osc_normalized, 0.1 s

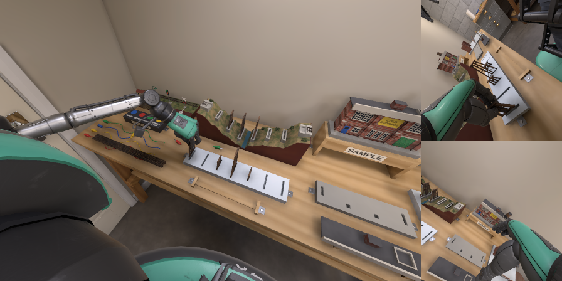R 392 -305 1269, 0 0 -100, 100 0 0, 96, tips 15 -12 123, 21 106 124, 4 106 125, -13 107 122, -28 104 102. L 428 275 978, 27 -1 -96, 1 100 0, 0, tips 15 -39 124, 24 -53 125, 5 -53 125, -9 -40 60, -21 -39 54. Base. Head 24 46. Camera 82 33 1438, 62 28 -73, 41 -91 -1

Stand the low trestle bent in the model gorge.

[0.000, 0.000, 0.000, 0.000, 0.000, 0.000, -1.00, 0.000, 0.000, 0.000, 0.000, 0.000, 0.000, 0.000, 0.000, 0.000, 0.000, 0.000, 0.000, 0.000, 0.000, 0.000, 0.044, -0.087, 0.073, 0.000, 0.000, 0.000, 1.00, 0.000, 0.000, 0.000, 0.000, 0.000, 0.000, 0.000, 0.000, 0.000, 0.000, 0.000, 0.000, -0.001, -0.003, -0.006, 0.000, 0.000, 0.000, 0.000, 0.000]
